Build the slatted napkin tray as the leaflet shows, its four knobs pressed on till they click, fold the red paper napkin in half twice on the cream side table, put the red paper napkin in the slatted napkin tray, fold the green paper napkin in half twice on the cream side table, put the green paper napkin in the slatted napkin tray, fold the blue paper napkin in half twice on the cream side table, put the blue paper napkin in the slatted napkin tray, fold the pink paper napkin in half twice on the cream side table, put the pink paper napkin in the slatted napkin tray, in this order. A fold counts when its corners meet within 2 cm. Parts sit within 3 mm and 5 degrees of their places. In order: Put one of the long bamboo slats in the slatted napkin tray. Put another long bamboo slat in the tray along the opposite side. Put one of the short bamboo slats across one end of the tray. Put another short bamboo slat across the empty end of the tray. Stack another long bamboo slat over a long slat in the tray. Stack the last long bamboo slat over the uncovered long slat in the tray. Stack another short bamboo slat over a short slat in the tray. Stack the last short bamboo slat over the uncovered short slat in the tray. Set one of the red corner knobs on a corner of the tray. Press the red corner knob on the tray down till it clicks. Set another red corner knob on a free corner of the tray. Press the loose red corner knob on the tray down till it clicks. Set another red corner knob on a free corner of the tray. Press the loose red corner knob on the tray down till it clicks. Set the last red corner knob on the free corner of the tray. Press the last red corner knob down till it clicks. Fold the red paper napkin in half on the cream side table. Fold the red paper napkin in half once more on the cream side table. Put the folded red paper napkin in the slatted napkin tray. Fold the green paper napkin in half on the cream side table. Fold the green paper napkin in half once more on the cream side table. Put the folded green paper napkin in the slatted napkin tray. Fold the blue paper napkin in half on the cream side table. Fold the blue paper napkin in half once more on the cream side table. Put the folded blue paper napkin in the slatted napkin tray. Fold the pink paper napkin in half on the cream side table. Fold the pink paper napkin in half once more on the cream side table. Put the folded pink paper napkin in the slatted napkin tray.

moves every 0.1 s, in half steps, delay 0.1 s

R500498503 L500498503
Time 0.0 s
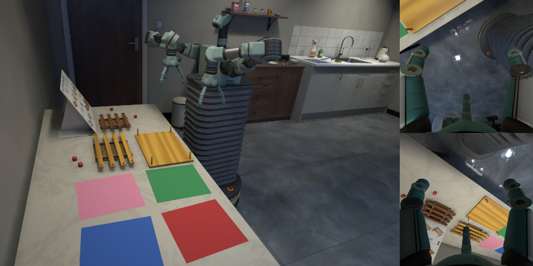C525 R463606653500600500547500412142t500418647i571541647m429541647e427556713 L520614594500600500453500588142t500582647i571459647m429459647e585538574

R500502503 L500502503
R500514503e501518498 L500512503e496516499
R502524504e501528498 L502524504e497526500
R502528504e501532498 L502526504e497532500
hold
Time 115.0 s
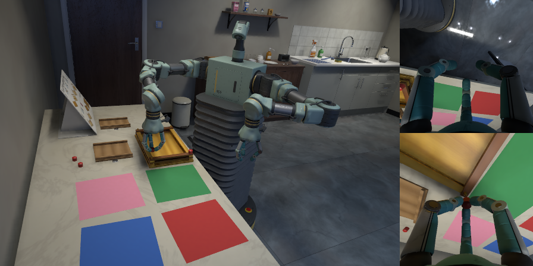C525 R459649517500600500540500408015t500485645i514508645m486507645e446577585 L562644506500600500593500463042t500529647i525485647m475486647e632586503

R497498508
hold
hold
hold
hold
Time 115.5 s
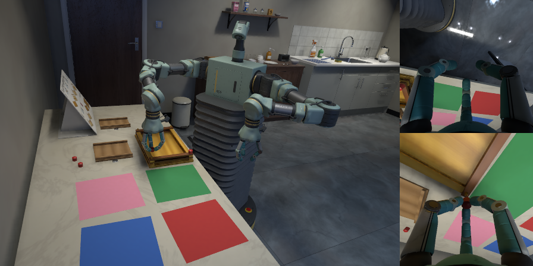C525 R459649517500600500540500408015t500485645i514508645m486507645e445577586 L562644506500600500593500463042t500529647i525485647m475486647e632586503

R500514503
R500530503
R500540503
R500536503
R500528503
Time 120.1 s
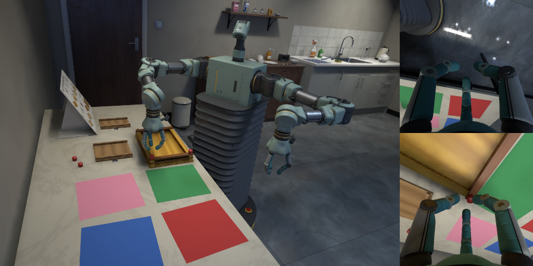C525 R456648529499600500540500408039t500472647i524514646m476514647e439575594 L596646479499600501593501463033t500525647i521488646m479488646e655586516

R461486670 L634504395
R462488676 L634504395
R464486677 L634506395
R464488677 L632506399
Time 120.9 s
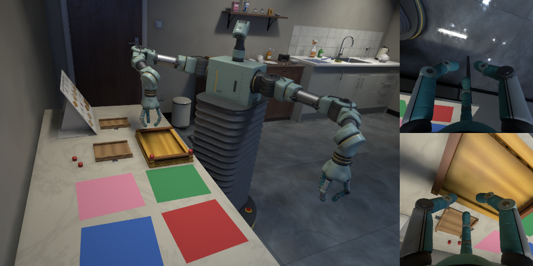C525 R444644585500600499540499408042t500471647i525515646m475514647e419571647 L635649449499600501593501463033t500525647i521487646m479488646e655587517

R477494602
R487496558 L504498498
R494496528
L499498502498500499500
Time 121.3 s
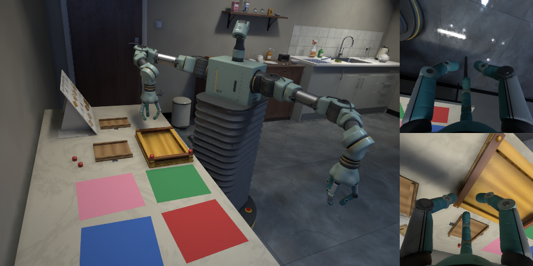C525 R442644595500600500540500408042t500471647i525515646m475514647e419573661 L636649448500600500593500463033t500525647i521487646m479488646e654587516

hold
hold
hold
hold
L498494503
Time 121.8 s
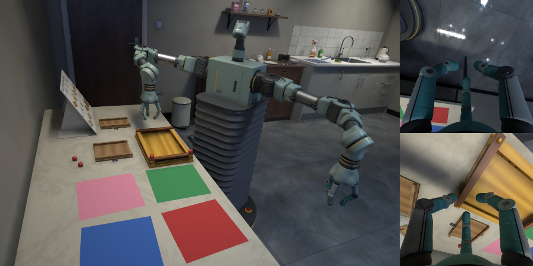C525 R442643595500600500540500408042t500471647i525515646m475514647e419572661 L636649448500600500593500463033t500525647i521487646m479488646e654587516

hold
L496494502
hold
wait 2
L500496503
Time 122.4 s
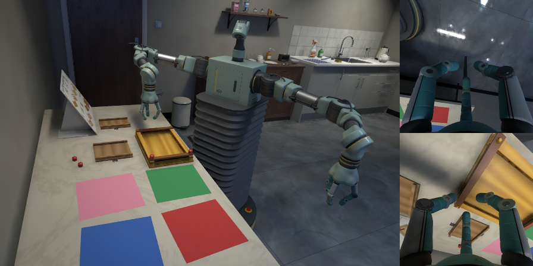C525 R442643595500600500540500408042t500471647i525515646m475514647e419572661 L636648448500600500593500463033t500525647i521487646m479488646e654587516

B500501497
B500502491
B500503483
B501505475
B501507468
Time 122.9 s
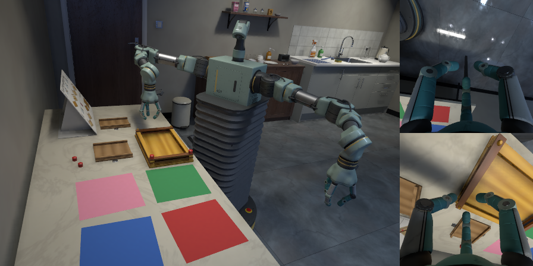C525 R442643599500600500536500407042t500471647i525515646m475514647e421572666 L629648444500600500591500459033t500525647i521487646m479488646e651587511

B501508461
B501509455
B502511449
B502512443
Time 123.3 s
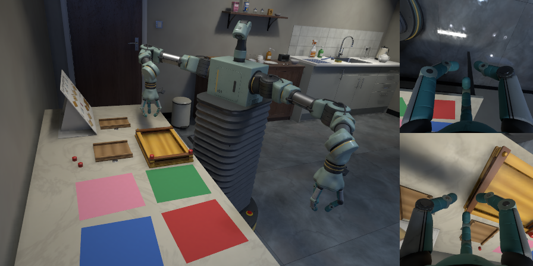C525 R441643609500600500526500404042t500471647i525515646m475514647e429572679 L613648436500600500587500450033t500525647i521487646m479488646e639587499

B502513437
B502514431
B503515426
B503516422
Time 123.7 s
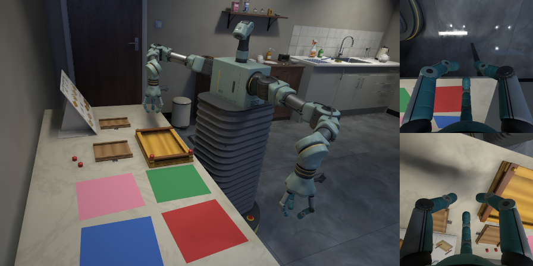C525 R444643626500600500509500400042t500471647i525515646m475514647e445572698 L582648425500600500577500436033t500525647i521487646m479488646e617587482

L500496503 B503517418
B503518415
B503518412
B503518410
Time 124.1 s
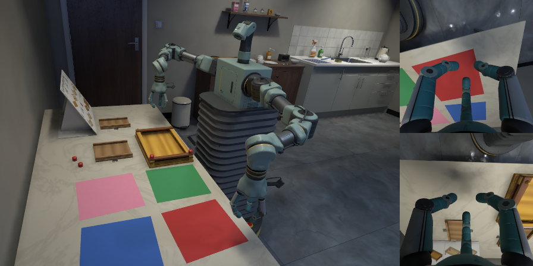C525 R451643647500600500486500401042t500471647i525515646m475514647e469572717 L540648420500600500560500420033t500525647i521487646m479488646e587587467

B503519408
B504519408
B504519407
B504519407
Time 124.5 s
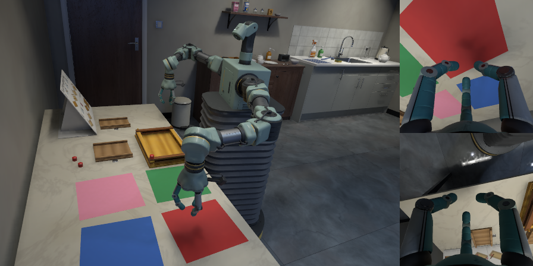C525 R464643668500600500462500408042t500471647i525515646m475514647e500572731 L493648426500600500538500408033t500525647i521487646m479488646e550587460

B503519408
B503519409
B503518411
B503518413
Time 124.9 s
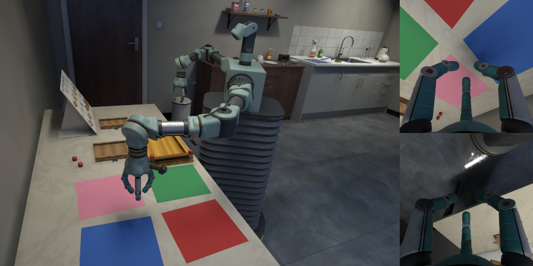C525 R485643686500600500437500422042t500471647i525515646m475514647e533572737 L445648446500600500510500401033t500525647i521487646m479488646e514587461

B503517417
B503517421
B503516425
B503515429
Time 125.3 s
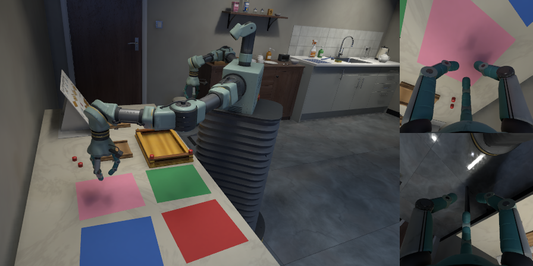C525 R502643695500600500423500436042t500471647i525515646m475514647e562572735 L415648467500600500491500400033t500525647i521487646m479488646e482587470

B502513434
B502512440
B502511446
B502510452
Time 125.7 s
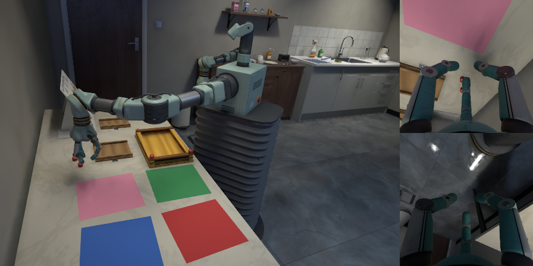C525 R520643701500600500412500452042t500471647i525515646m475514647e584572729 L391648494500600500471500404033t500525647i521487646m479488646e460587482

B501509459
B501507466
B501506473
B500504479
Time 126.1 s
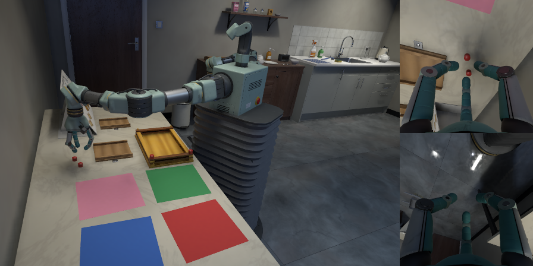C525 R529643702500600500408500461042t500471647i525515646m475514647e596572724 L381648508500600500463500407033t500525647i521487646m479488646e448587490

B500503487
hold
hold
hold
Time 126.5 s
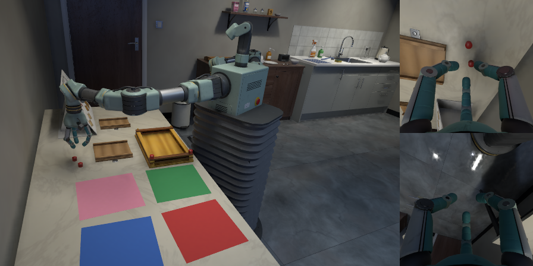C525 R532643702500600500407500464042t500471647i525515646m475514647e599572723 L378648513500600500460500408033t500525647i521487646m479488646e446587492

L508512493
L512532484
L519556471
L519570464
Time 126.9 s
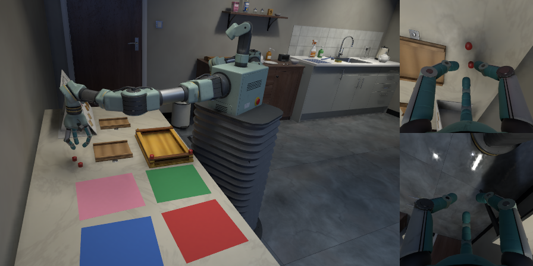C525 R532644702500600500407500464042t500471647i525515646m475514647e599572723 L379653511500600500460500408033t500525647i521487646m479488646e447588491

L519572467
L515566473
L512556484
L506544492t500495499i497502500m503502500
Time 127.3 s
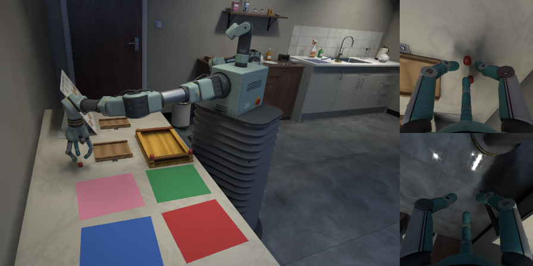C525 R532643702500600500407500464042t500471647i525515646m475514647e599572723 L381664507500600500460500408033t500525647i521487646m479488646e448590489

L504530498t500491499i493504500m507504500
Lt500496498i496503498m504503498
L503504500t500498500i498501500m502501500
Lt500497501i497502501m503502501
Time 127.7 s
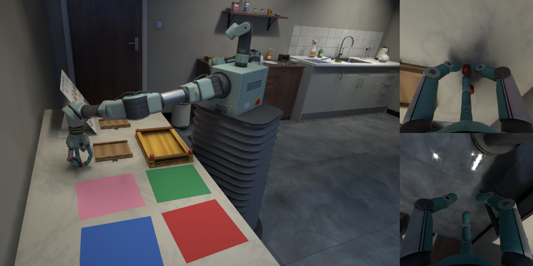C525 R532644702500600500407500464042t500471647i525515646m475514647e599572723 L382669506500600500460500408021t500519645i516491646m484491646e448591490

Lt500498501i498501501m502501501
Lt500496500i496502500m504502500
Lt500497499i496502498m504502498
Lt500494497i493504496m508504496
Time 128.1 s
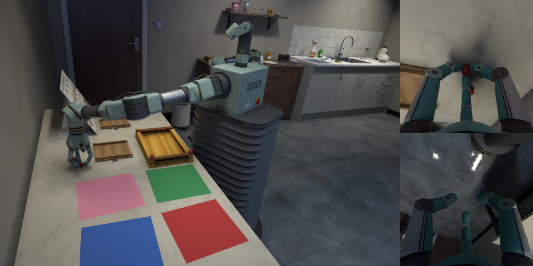C525 R532643702500600500407500464042t500471647i525515646m475514647e599572723 L382669506500600500460500408018t500516647i515491647m485491647e448591490

Lt500492496i489507494m511507494
hold
Li490506495
Lm510505495
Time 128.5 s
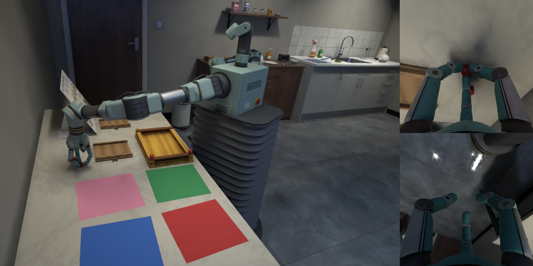C525 R532643702500600500407500464042t500471647i525515646m475514647e599572723 L382669506500600500460500408015t500515646i514492646m486492646e448591490

L502498501
L500498503
hold
L503496502
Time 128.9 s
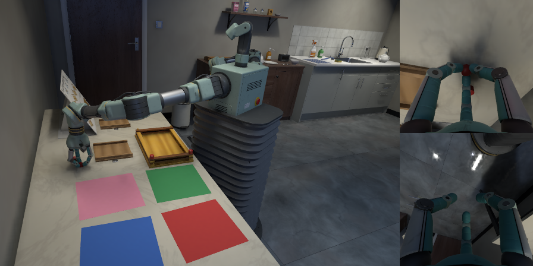C525 R532643702500600500407500464042t500471647i525515646m475514647e599572723 L381669506500600500460500408015t500515646i514492646m486492646e448591490

hold
hold
L503496500
L503484500
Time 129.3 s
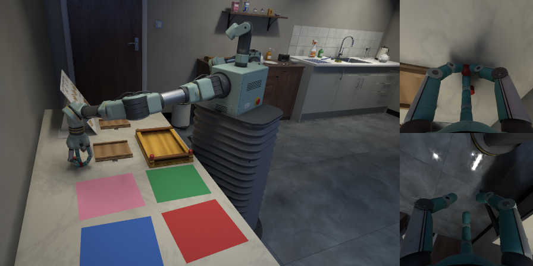C525 R532643702500600500407500464042t500471647i525515646m475514647e599572723 L382669506500600500460500408015t500515646i514492646m486492646e448591490

L503462500
L505430504
L510404510
L532402534
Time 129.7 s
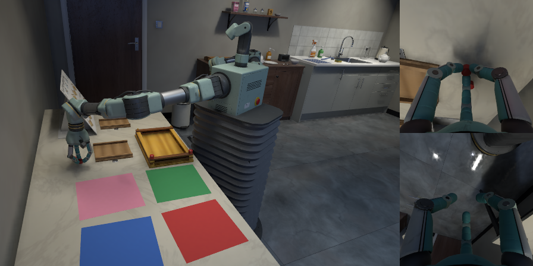C525 R532643702500600500407500464042t500471647i525515646m475514647e599572723 L382661507500600500460500408015t500515646i514492646m486492646e449589488

L563426569
L592456601
L611478619
L616488628
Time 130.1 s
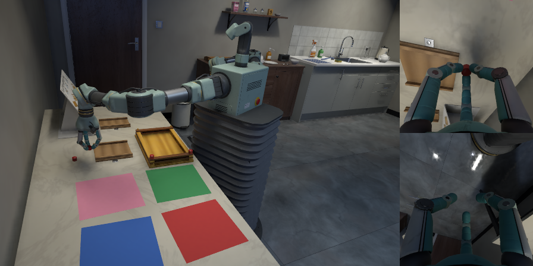C525 R532643702500600500407500464042t500471647i525515646m475514647e599572723 L394651520499600500460499408015t500515646i514492646m486492646e454585483

L620494631
L621496632
L621496632
L621494632
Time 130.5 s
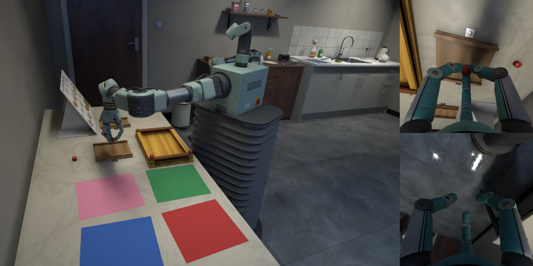C525 R532644702500600500407500464042t500471647i525515646m475514647e599572723 L415651544499600499460499408015t500515646i514492646m486492646e453585484

L620494631e450520558
L620494631e441520573
L618494630e432516592
L618494630e427518613
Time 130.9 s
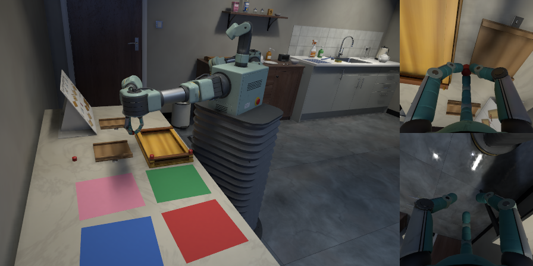C525 R532644702500600500407500464042t500471647i525515646m475514647e598572723 L432650563499600500460499408015t500515646i514492646m486492646e445588494

L618494630e425522631
L618492630e427520653
L618492630e433510672
L618494627e443504684
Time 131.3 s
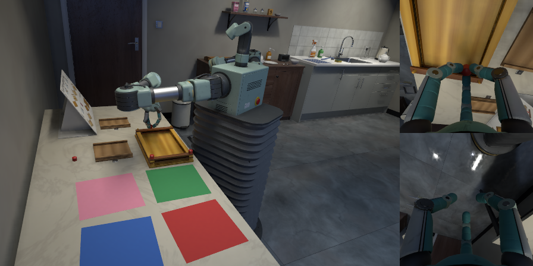C525 R532644702500600500407500464042t500471647i525515646m475514647e599572723 L451649585499600500460500409015t500515646i514492646m486492646e433591517

L613494623e459496693
L599494608e478498678
L579494585
L554496555
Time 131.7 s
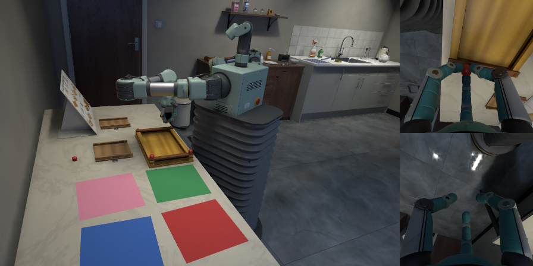C525 R532644702500600500407500464042t500471647i525515646m475514647e599572723 L469649605499600499460499408015t500515646i514492646m486492646e427590547

hold
L511498508
hold
L501498498501500498500
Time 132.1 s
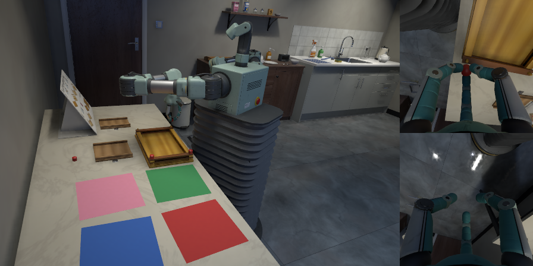C525 R532644702500600500407500464042t500471647i525515646m475514647e599572723 L472649607500600500460500408015t500515646i514492646m486492646e427590553

hold
L501500498i490504495
L500514497
L499530494
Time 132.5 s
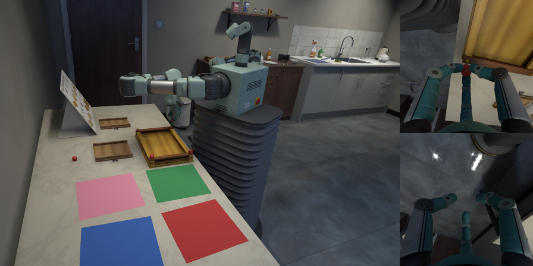C525 R532644702500600500407500464042t500471647i525515646m475514647e599572723 L472649607500600500460500408015t500515646i513492646m486492646e427591553

L499538494
L501538496
L500530497
L501524498t500495498i493504497m508504496
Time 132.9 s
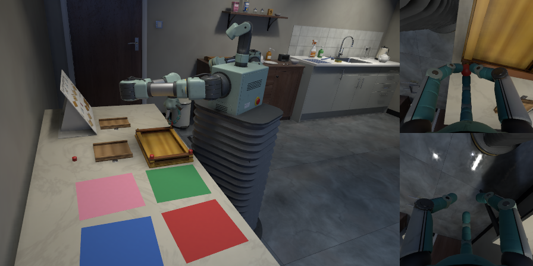C525 R532644702500600500407500464042t500471647i525515646m475514647e599572723 L472656607500600500460500408015t500515646i513492646m486492646e428596552

L501514498t500498499i497501499m503501499
L502508497t500501500i501500500m499500500
Lt500502500i502499500m498499500
L501500498t500503500i503498500m498498500
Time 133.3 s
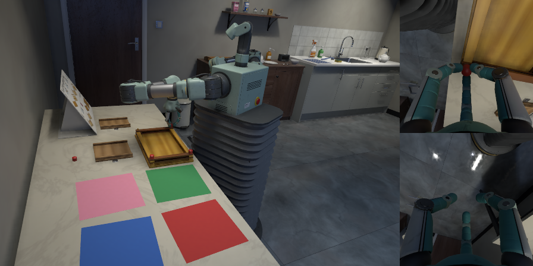C525 R532644702500600500407500464042t500471647i525515646m475514647e599572723 L472658607500600500460500408019t500517646i515491646m484492647e428598552

hold
Lm499499500
Lt500501500m499499500
Lt500501500i501500500
Lt500502500i501500500
Lm499500500
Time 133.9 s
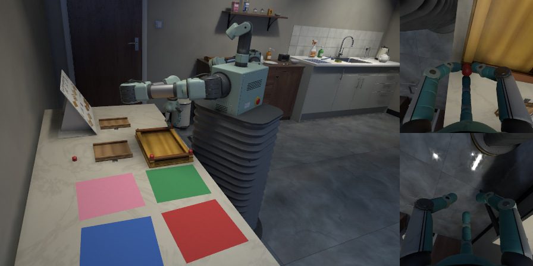C525 R532644702500600500407500464042t500471647i525515646m475514647e599572723 L471658607500600500460500408025t500521646i517490646m482490647e428598552

L501500496i501500500
hold
hold
L501498496
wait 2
L501488498
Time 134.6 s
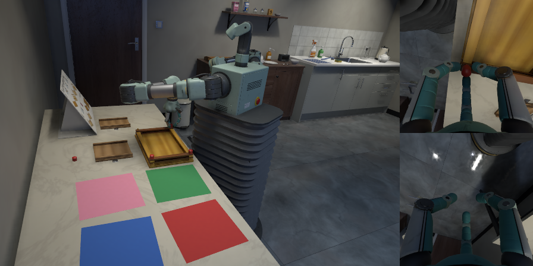C525 R532644702500600500407500464042t500471647i525515646m475514647e599572723 L471658607500600500460500408026t500521646i518490647m482490647e428598551

L501478498t500497500i497502500m504502500
L501468498t500496500i496502500
L501468498i496502500m504502500
L502474497t500496501i496503500m505503500
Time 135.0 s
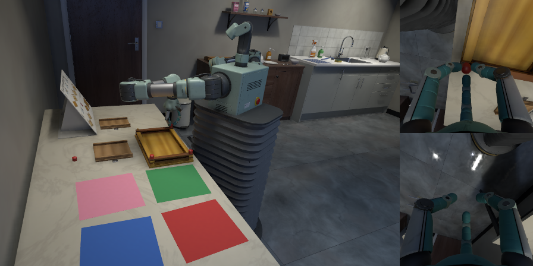C525 R532644702500600500407500464042t500471647i525515646m475514647e599572723 L471654607500600500460500408019t500518646i515491647m485492647e428595552

L500482497t500496500i496503500
L500492497t500496500i496503500m505503500
L500498497t500495500i495502500m505503500
L501502498t500495500i495502500m505503500
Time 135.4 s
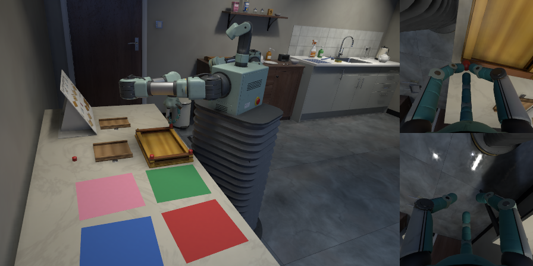C525 R532644702500600500407500464042t500471647i525515646m475514647e599572723 L471652607500600500460500408008t500513647i510494647m490495647e428593552

L501504498t500495500i495502500m505503500
L501504498t500495500i495503500m505503500
L501504498t500495500
L502506497t500497498i495503497m506503497
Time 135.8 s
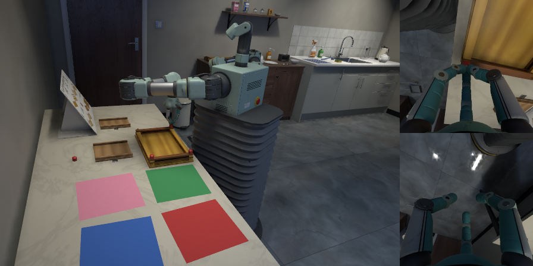C525 R532644702500600500407500464042t500471647i525515646m475514647e599572723 L471653607500600500460500408000t500508647i507496648m493496648e428594552

L502510497t500495498i493504496m508504496
L502516497i493504496
L502524497t500495498m507504496e504530498
L504530495m507504497e505536496
